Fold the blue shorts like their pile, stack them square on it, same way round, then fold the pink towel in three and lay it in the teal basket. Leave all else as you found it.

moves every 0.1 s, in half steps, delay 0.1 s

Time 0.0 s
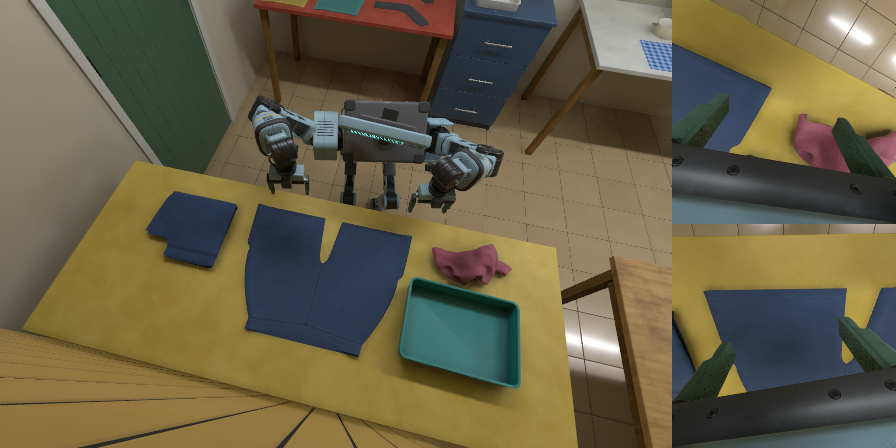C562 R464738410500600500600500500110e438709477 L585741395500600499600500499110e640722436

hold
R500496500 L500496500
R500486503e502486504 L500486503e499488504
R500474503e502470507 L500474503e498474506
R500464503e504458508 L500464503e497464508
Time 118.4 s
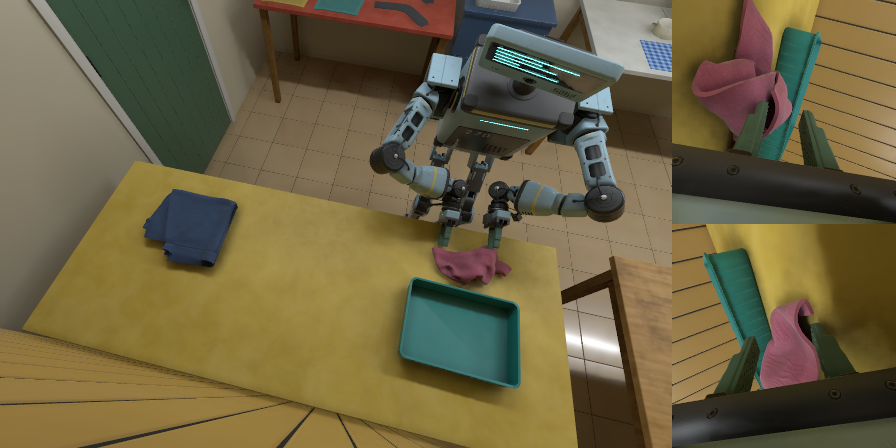C562 R605772374480547414511588546056e547713429 L648761367478527406494404473034e713705381

R497500488 L498502486
R497500488 L498502486
R495500486 L497500488
R495498486 L497500488
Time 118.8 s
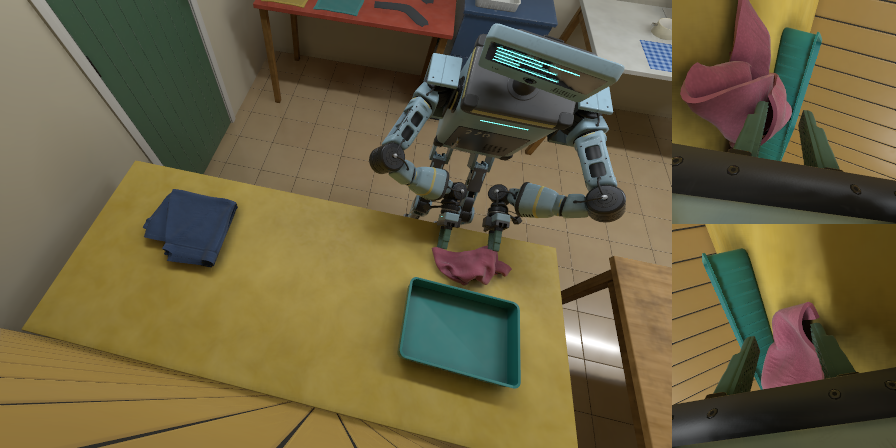C562 R605772372480547414511588545056e547712429 L647762364478527406494404474034e713704381

R496500485 L497500488
R497500483 L498500489
R498500486 L497500490
R498500489 L498500493
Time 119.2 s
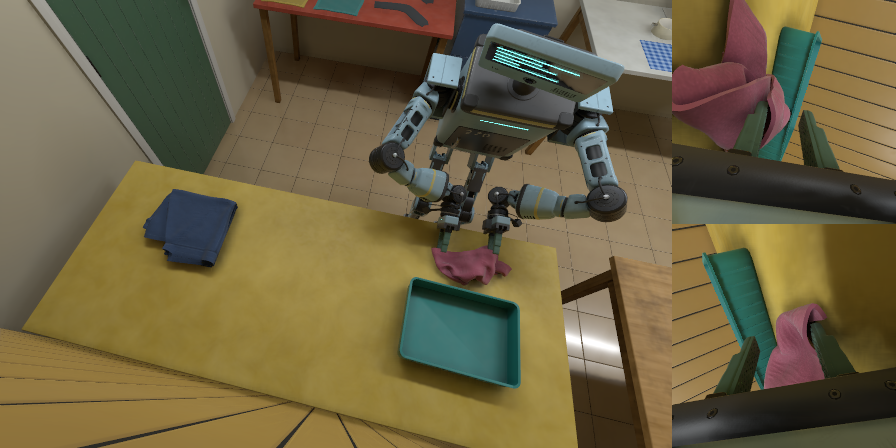C562 R604772368480547414511588546056e547712429 L647762362478527406494404474034e714704381

R499500492 L499500494
hold
R501498498 L500500497
hold
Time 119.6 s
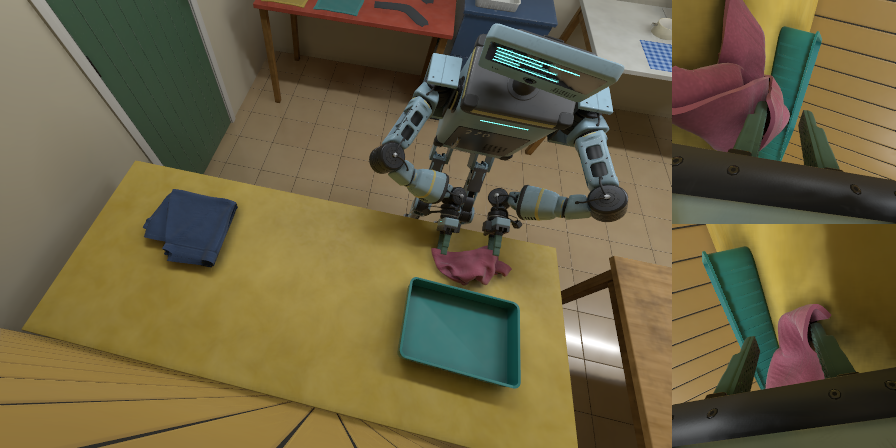C562 R603772367480547414511588546056e547712429 L646762361478527406494404474034e714704381

hold
hold
R500502500502500501489 L499502502500500500494
R500504500502500501478 L499502502500498500488
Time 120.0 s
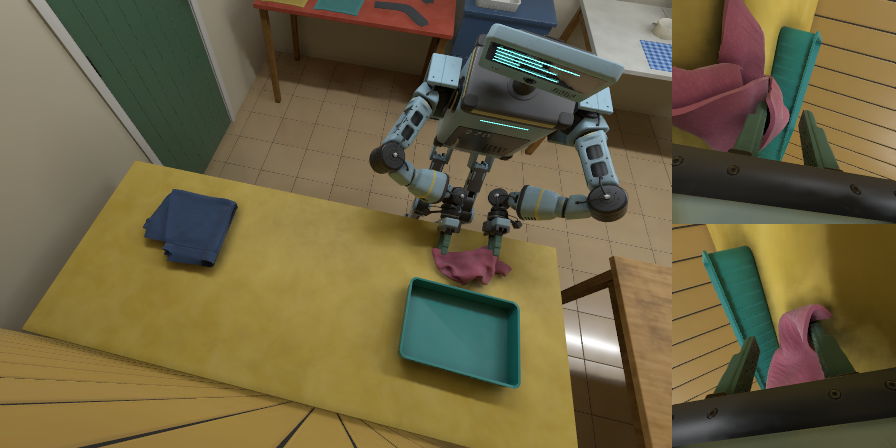C562 R604772367480547414510588546040e547712429 L646762361478527406494404474023e714704381

R500502500500500500500 L500502500
R500502500500500500488 L500502500502500501494
R499502502 L502502501
R500502500500500500491 L502502501501500498496
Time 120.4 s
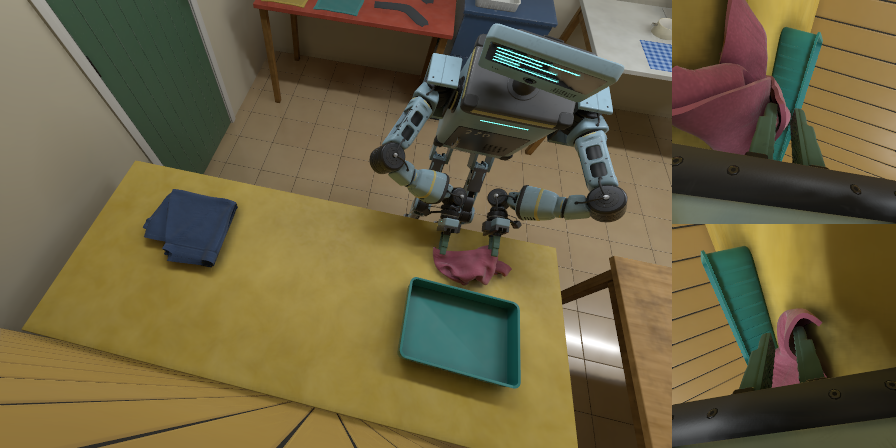C562 R603772367480547414510588546015e547712429 L646762361478527406495404473012e714704381

R500502500 L500504500
R500502500500500500487 L499504502500500500488
R500504500
L500502500
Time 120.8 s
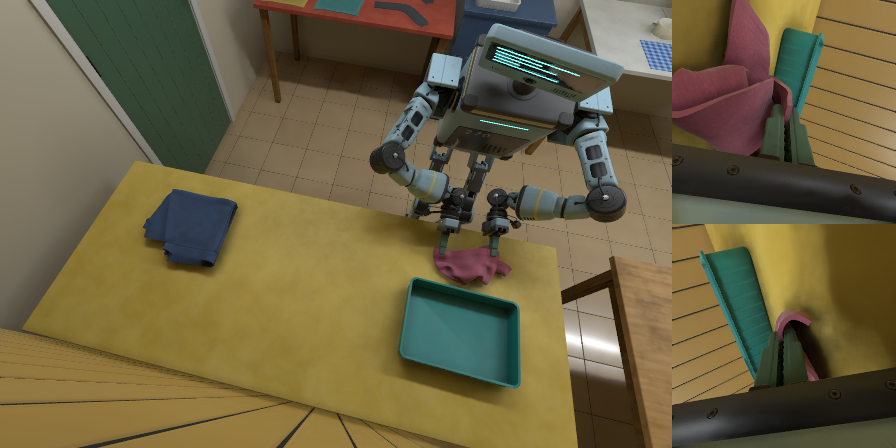C562 R603773367480547414510588546003e548712429 L646763361479528406494404473003e714705381

hold
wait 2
R499496502 L500496500
R499492502 L502494501
R499486504e498486499 L500490503503500500500e501484498
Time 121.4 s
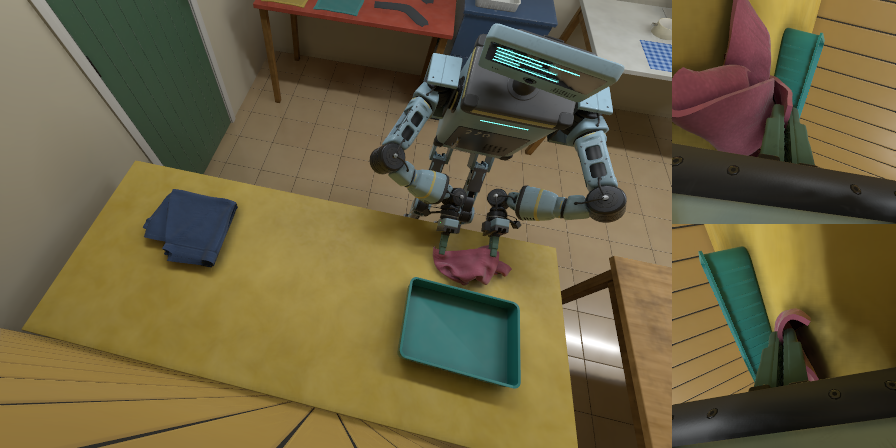C562 R603773367480547414510588546003e547712429 L646763361479528406494404473003e714704381

R501482506501500498500e497482498 L500484503506500499500
R501474506 L502478504506500499500
R498468509503500500500 L505476504506500499500
R500458510503500500500 L505468504507500498500
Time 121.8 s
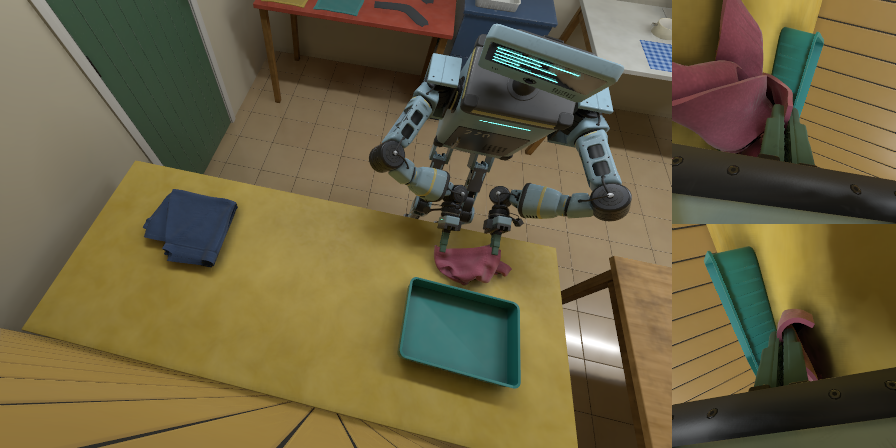C562 R603768368480548414511588547003e546708429 L647759362479531407493405470003e716700381

R499456512503500500500 L504462505508500499500
R499448512503500500500e489464504 L504458505510500497500e514460501
R501442513503500500500e489458504 L504452505510500497500
R499438512504502498500e488458506 L504450505511500498500
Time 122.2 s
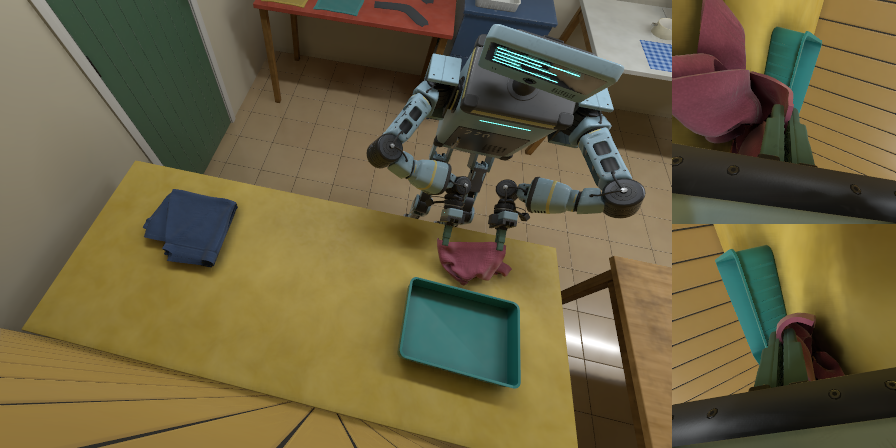C562 R603755371481550416511587549003e543700430 L648749363479538410492407463003e720692381

R499436512504502498500e490460507 L504448505512500497500
R500436510504500501500e486458509 L504446505512500497500
R500436507504500501500e491460508 L503446502511500498500
R498436503503500500500e493458510 L503446502508500499500
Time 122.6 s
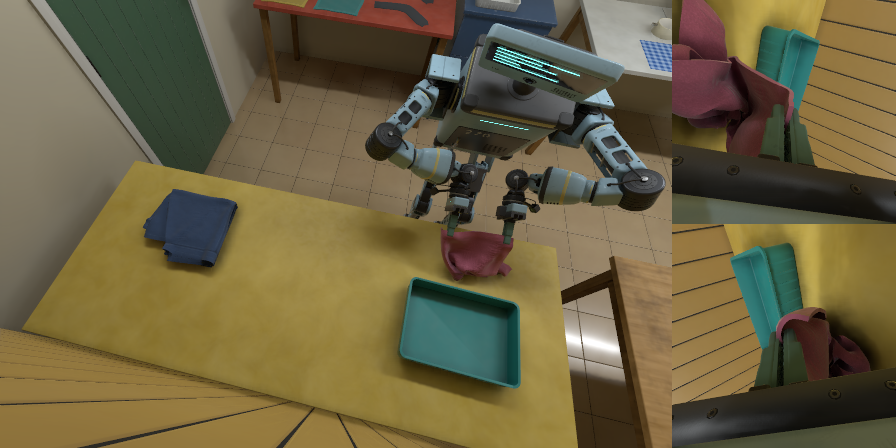C562 R603743373481552417512585551003e541691432 L649738364480545413490411456003e725682382

R499436502501500498500 L503442500506500499500
R499436502501500498500 L503442500506500499500
R499436502 L503442500
R500436503503500500500 L500442500503500500500
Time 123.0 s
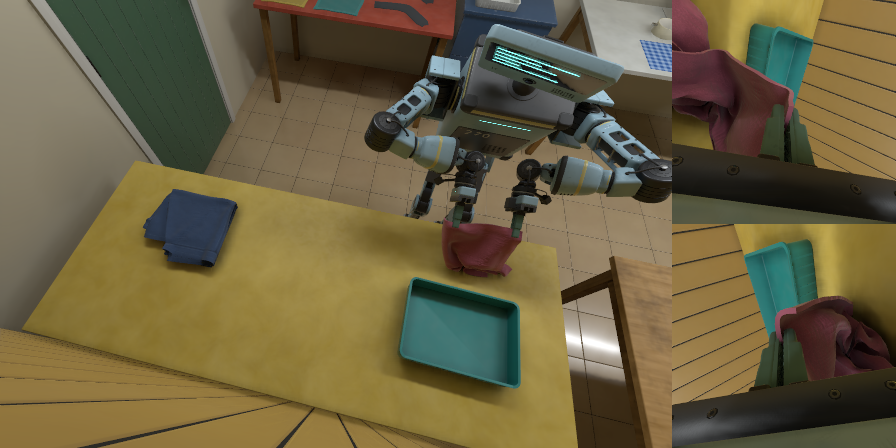C562 R603727374481554418512584552003e539683435 L649724364480549415489413452003e729675384

R500434503e499456512 L500440500504500498500e512462514
R499434502e501456513 L503440500e513458517
R499436502e499460514 L503440500503500500500
R499436502503500500500 L501440498504500501500
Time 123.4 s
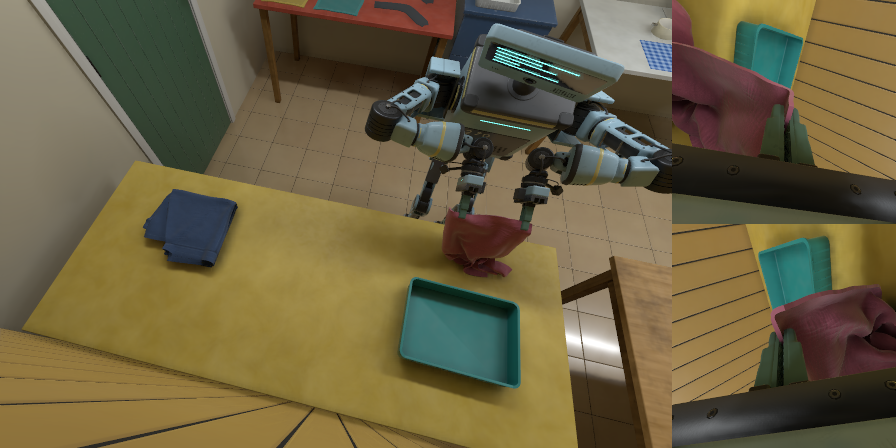C562 R603712374481554418512584553003e539674438 L650711364480551416488414450003e732666388

R497434500 L501438498504498501500
R497436500 L503440500504498498500
R500436500 L503440500504500498500
R500436500501502498500 L501438498
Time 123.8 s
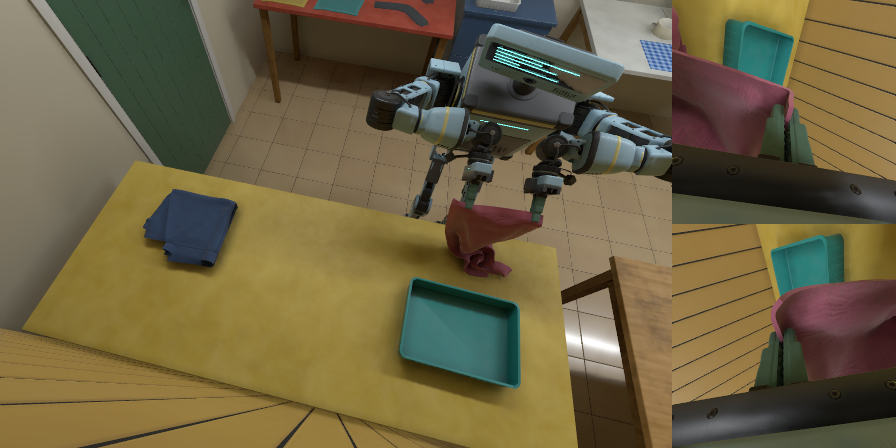C562 R603700375481555419513583554003e539667441 L650699364481553418488415448003e735660391

R502436501503500500500 L501438498503500500500e509468519
R499438502 L501440498504500501500
R499440502 L500440500504500501500
R500444500e509470512 L500446500
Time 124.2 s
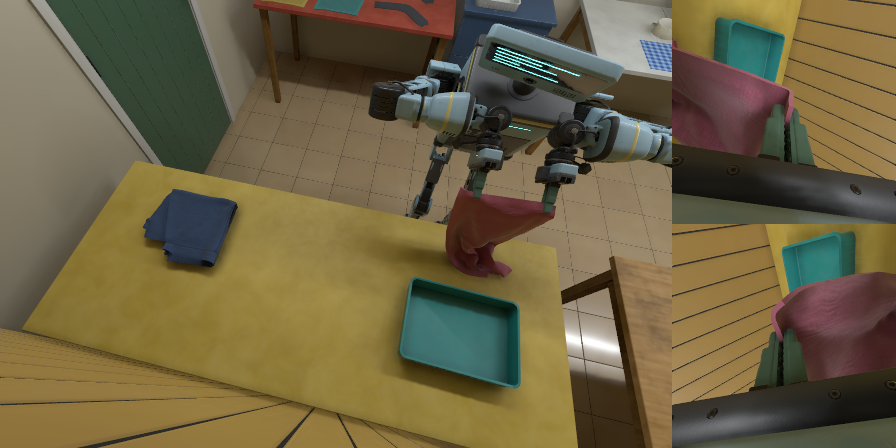C562 R603686375482556420513583555003e540661443 L650685364481555419488417446003e737654395

R500450500501502498500 L501452498503500500500
R497458500 L501458498
R498466499502500501500 L500466497501500498500
R500474500 L498472499501500498500
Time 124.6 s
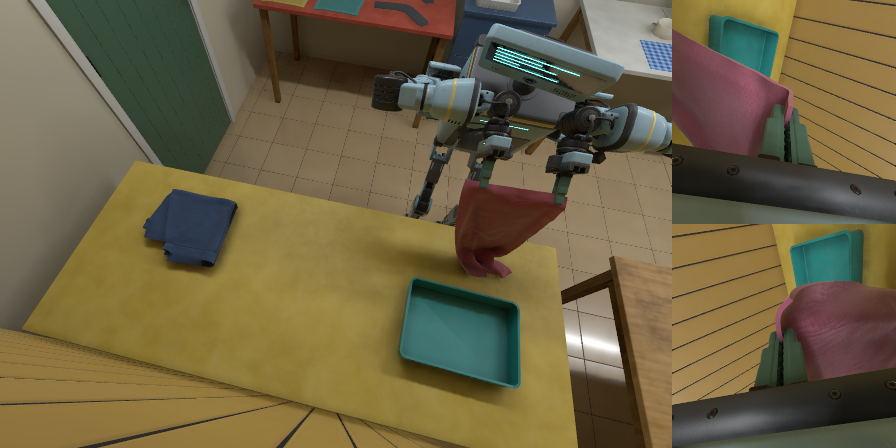C562 R602675375481557420513582555003e542656445 L651675364481557420488418445003e737651397

R500480500 L500478500
R500484500 L500486500
R500490500501500498500 L500492500503500500500
R500496500 L500496500
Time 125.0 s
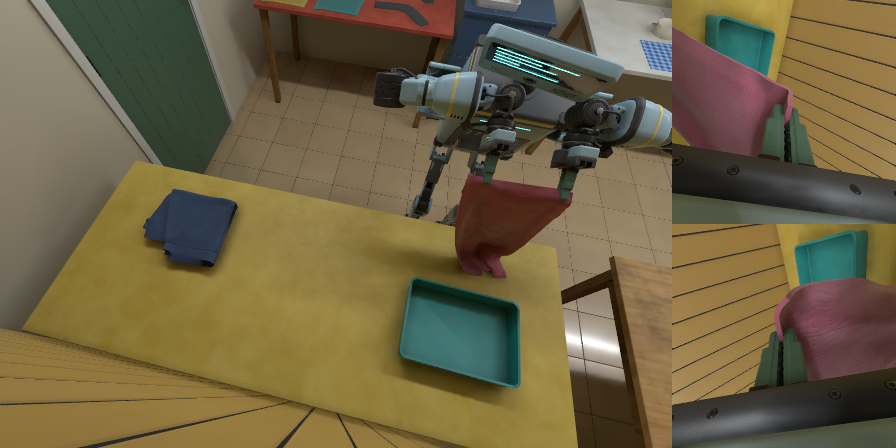C562 R602671375481557420513582556003e542655445 L650671364481557420487418444003e736650397

hold
hold
L500500500
hold
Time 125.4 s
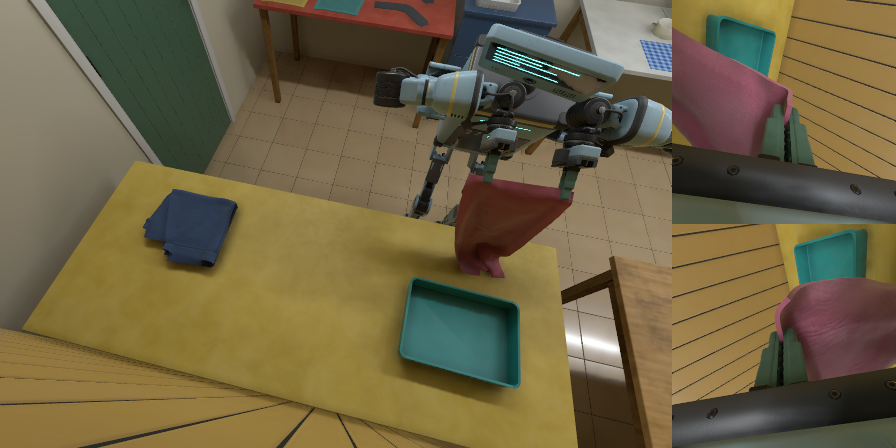C562 R602671375482558420513582556003e542655445 L650671364482558420487418444003e736650397

hold
hold
hold
hold
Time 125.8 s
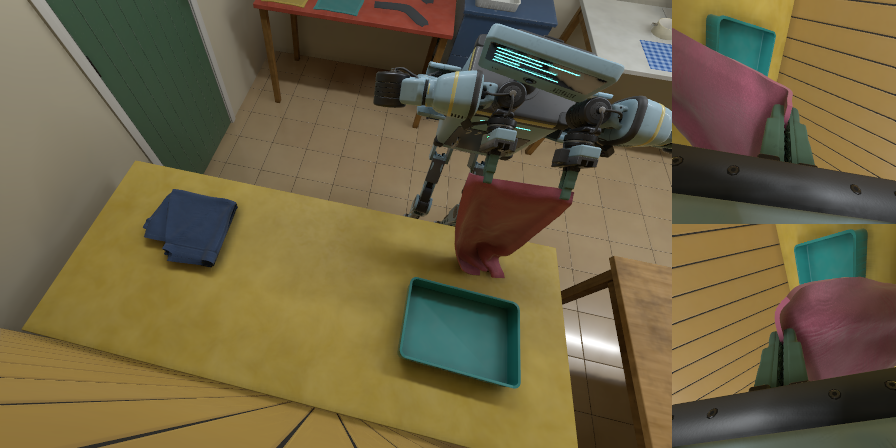C562 R602671375482558420513582556003e542655445 L650670364482558420487418444003e736650397

hold
hold
hold
hold
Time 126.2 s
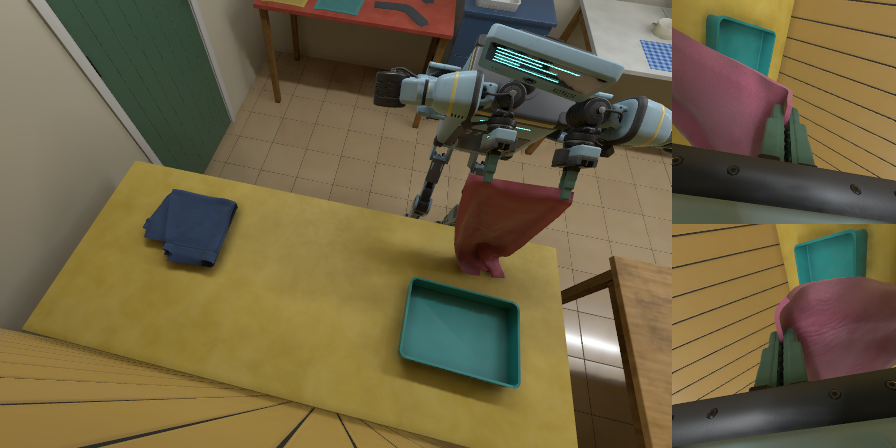C562 R602671375482558420513582556003e542655445 L650671364482558420487418444003e736650397

hold
hold
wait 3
R500496497 L500496497
R498490496503500500500 L499490494503500500500
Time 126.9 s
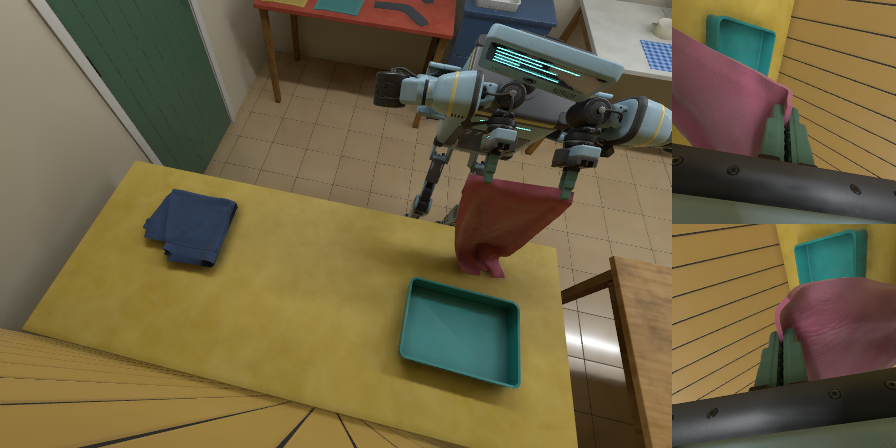C562 R602671375482558420513582556003e542655445 L650670364482558420487418444003e736650397

R498480493508500499500 L499480492507500498500
R496472489510500497500 L500472490510500497500
R495462486511500498500 L499462487512500497500e491484508
R495456486514500498500 L499456484514500498500e486482509
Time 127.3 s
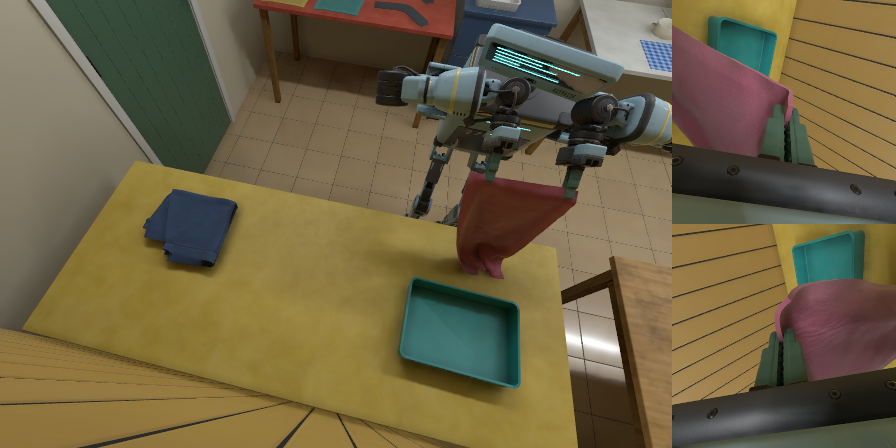C562 R602666373482562424514578561003e545653445 L650665362483562424486422439003e735648398

R497452488515500496500 L498454486514500498500e481482509
R496450489512500497500 L498452486514500498500
R496450489508500499500 L499448487508500499500
R496446489 L498446489
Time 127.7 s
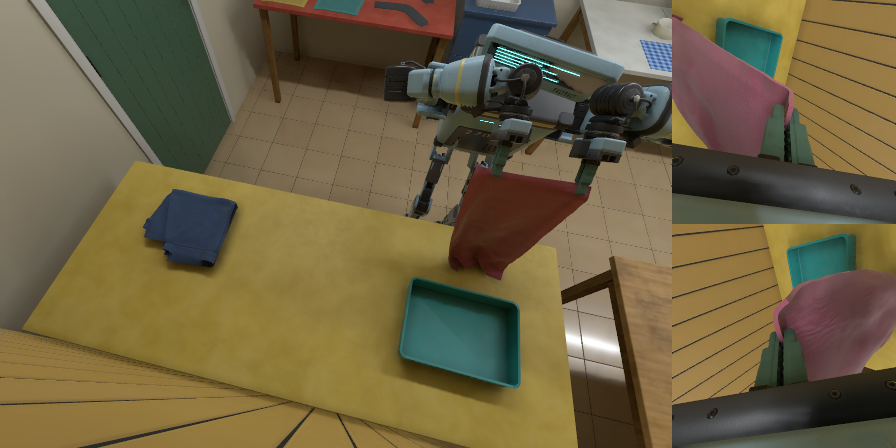C562 R601655370484570431516571568003e550648443 L650655358483570431484429432003e730644400

R496444489e524474505 L500444490
R496444489e525472506 L500444490
R496442492 L500442490
R496444495 L500444490
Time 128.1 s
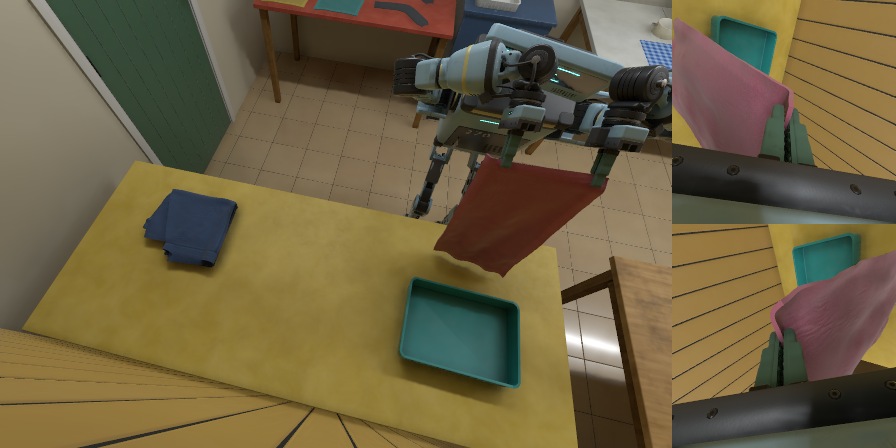C562 R600642368484571431516571569003e556642444 L649642356483570431484429431003e725640403

R496452495 L500450493
R498460496 L501458496
R497472498 L501472498
R497482500 L503482500
